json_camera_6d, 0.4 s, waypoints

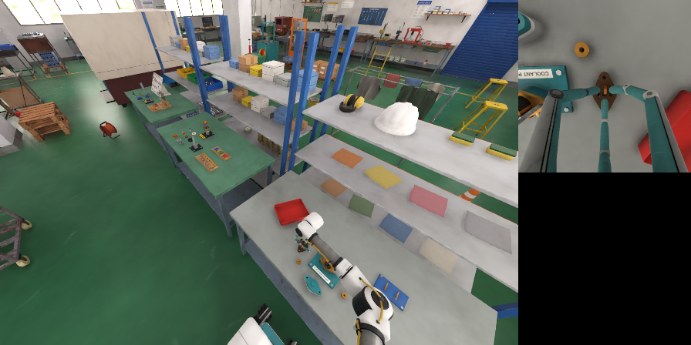R 276 455 1084, 0 71 71, -17 -70 70, 22, tips 0 -17 199, 15 9 199, -15 9 200. Base. Camera 1986, 0 -70 -71
{"arm": {"position": [0.276, 0.455, 1.084], "rotation": [-0.986, 0.122, -0.117, -0.169, -0.699, 0.695], "gripper": 0.022, "thumb": [0.000, -0.017, 0.199], "index": [0.015, 0.009, 0.199], "middle": [-0.015, 0.009, 0.200]}, "base": [0.000, 0.000, 0.000]}

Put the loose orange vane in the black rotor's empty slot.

{"arm": {"position": [0.275, 0.461, 1.091], "rotation": [-0.987, 0.113, -0.111, -0.159, -0.700, 0.696], "gripper": 0.022, "thumb": [0.000, -0.017, 0.199], "index": [0.015, 0.008, 0.200], "middle": [-0.015, 0.009, 0.200]}, "base": [0.000, 0.000, 0.000]}
